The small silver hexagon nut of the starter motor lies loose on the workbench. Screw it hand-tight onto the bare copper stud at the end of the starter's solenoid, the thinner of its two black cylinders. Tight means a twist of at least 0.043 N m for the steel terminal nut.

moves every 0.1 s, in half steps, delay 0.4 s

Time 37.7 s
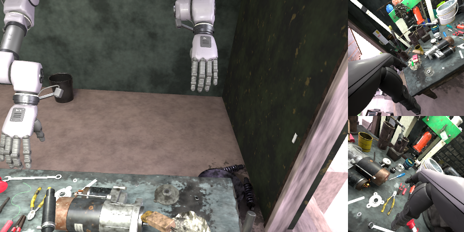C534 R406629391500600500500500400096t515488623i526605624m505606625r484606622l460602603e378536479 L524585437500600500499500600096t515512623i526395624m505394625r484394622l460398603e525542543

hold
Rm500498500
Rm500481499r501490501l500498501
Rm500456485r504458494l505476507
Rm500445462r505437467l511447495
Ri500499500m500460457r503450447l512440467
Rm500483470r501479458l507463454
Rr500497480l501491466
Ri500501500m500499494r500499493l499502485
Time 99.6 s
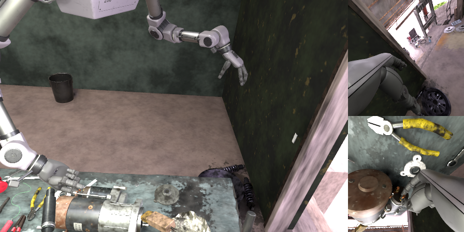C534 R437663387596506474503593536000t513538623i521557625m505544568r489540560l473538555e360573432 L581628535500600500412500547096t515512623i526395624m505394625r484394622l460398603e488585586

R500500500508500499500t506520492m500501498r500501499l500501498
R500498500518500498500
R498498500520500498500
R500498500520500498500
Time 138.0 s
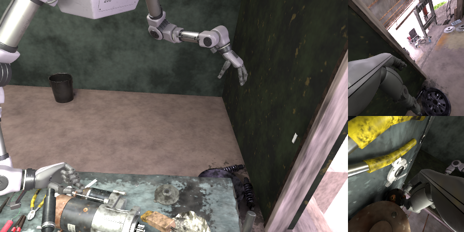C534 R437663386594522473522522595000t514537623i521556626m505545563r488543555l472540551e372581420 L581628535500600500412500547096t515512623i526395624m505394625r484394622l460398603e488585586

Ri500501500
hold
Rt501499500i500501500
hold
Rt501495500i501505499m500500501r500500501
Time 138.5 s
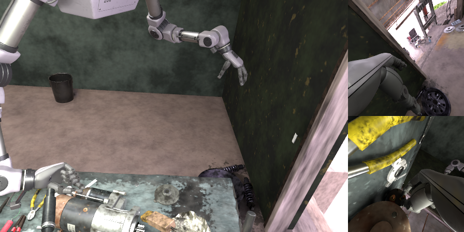C534 R437663386594522474522521595001t513536624i521558626m505545563r488543555l472540551e372581420 L581628535500600500412500547096t515512623i526395624m505394625r484394622l460398603e488585586

Rt501493500m500499505r500498505l500498504
Rt502493501i501505500m500500506r500499505l500499504
Rt501493501i500501500m500500506r500499505l500499504
Rt501495501m500500506r500499505l500499504
Rt500500501m500499505r500498506l500498505
Rt500510498i499492498m500499502r500499503l500499502
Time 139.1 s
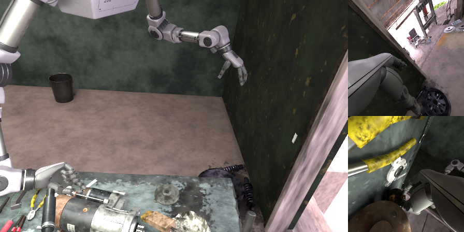C534 R437662386594521474522521595007t514532623i522563625m505544566r488542558l473539553e372581420 L581628535500600500412500547096t515512623i526395624m505394625r484394622l460398603e488585586

Rt502520494i499484494m500500497r500500498l500500498
Rt502525491i498479491m500500497
Rt502513496i499486495m500500497r500500497
R500500500t502503500i500495499m500500497r500500497l500500498
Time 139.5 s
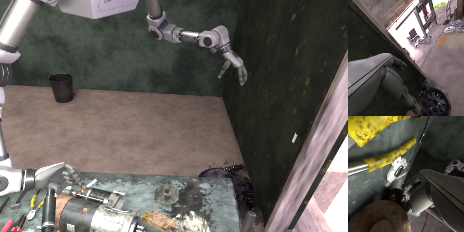C534 R437662386594522473522521595010t515528624i522563625m505543573r489540565l473538559e372581420 L581628535500600500412500547096t515512623i526395624m505394625r484394622l460398603e488585586

Rt502501500i500498499m500500499r500500499l500500499
Rt500500499i500500499m500500501r500500501l500500501
Rt500500499m500500502r500500502
Ri500500499
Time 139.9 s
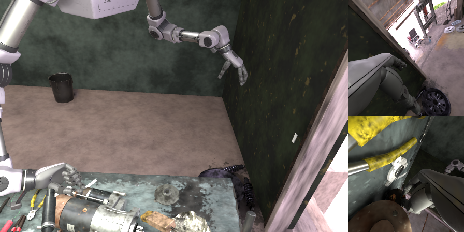C534 R438662385594522473522522595000t513537622i521558624m505543570r489540562l473538556e372581420 L581628535500600500412500547096t515512623i526395624m505394625r484394622l460398603e488585586

Rt500499500i500501500
hold
Rt500497500i500502500
Ri500502500
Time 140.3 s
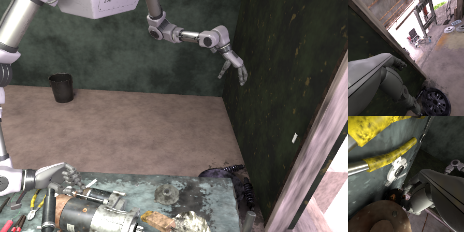C534 R438662386594522474522521595001t514535622i522560623m505543570r489540563l473538557e372581420 L581628535500600500412500547096t515512623i526395624m505394625r484394622l460398603e488585586

Ri500501500
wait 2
Rt501496501i500503501m500500502r500500502l500500501
Rt501495502i500504502m500500503l500500502
Rt501495502i500504502r500500502
Rt500496501
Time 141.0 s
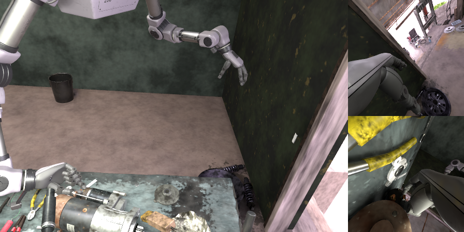C534 R438662386594522474522521595005t514532622i522562624m505543570r489540563l473538557e372581420 L581628535500600500412500547096t515512623i526395624m505394625r484394622l460398603e488585586

R498500500t500497501i500501500
R492498501
R483494506
R473488509496498502500
R469482511486498502500i500501500m500500501r500500501l500500501
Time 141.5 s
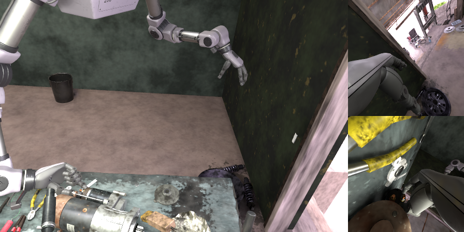C534 R437662386594522474522521595013t514527624i522566626m505543573r489540565l473538559e372581420 L581628535500600500412500547096t515512623i526395624m505394625r484394622l460398603e488585586

R468478515475498505500
R468476517469496505500
R470474517465496504500
R474474517465498506500
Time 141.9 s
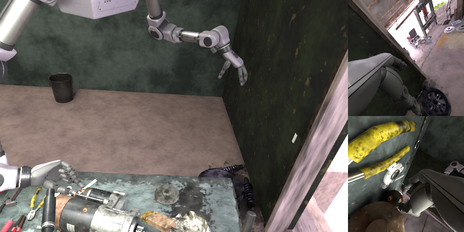C534 R433661387594522474521524595015t514525625i522567626m505543573r489540565l473538559e369579420 L581628535500600500412500547096t515512623i526395624m505394625r484394622l460398603e488585586

R474472519467496506500
R476474515469496505500
R483478510475498503500
R487484511482498502500
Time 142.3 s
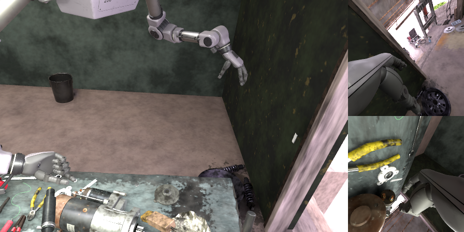C534 R426654391594519471517550585016t514525625i522568626m505543574r489540566l473538559e355565423 L581628535500600500412500547096t515512623i526395624m505394625r484394622l460398603e488585586

R491490507488498503500
R496494504492500501500t501500500
R498496502
hold
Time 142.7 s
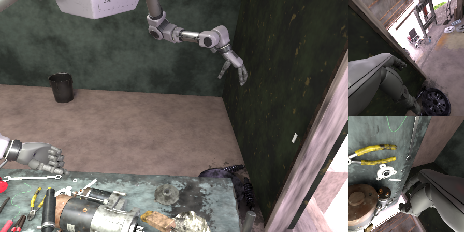C534 R422650393594516470513565575016t514525625i522568626m505543574r489540566l473538559e349557424 L581628535500600500412500547096t515512623i526395624m505394625r484394622l460398603e488585586

hold
hold
hold
hold
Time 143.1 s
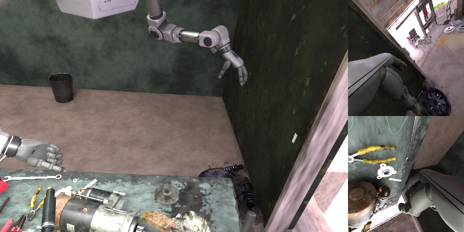C534 R421648394594515469512569572016t515525625i522568626m505543574r489540566l473538559e347554425 L581628535500600500412500547096t515512623i526395624m505394625r484394622l460398603e488585586

hold
hold
hold
hold
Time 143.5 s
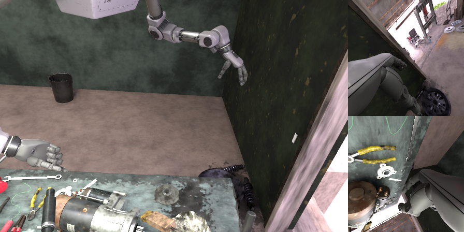C534 R421648394594515469512568572016t515525625i522568626m505543574r489540566l473538559e347554425 L581628535500600500412500547096t515512623i526395624m505394625r484394622l460398603e488585586

hold
hold
hold
hold
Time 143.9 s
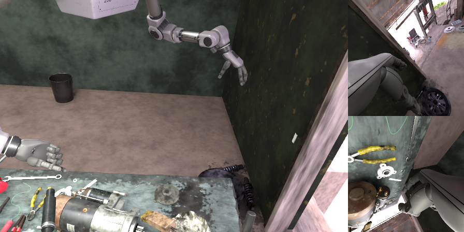C534 R421648394594515469512568572016t515525625i522568626m505543574r489540566l473538559e347554425 L581628535500600500412500547096t515512623i526395624m505394625r484394622l460398603e488585586

done
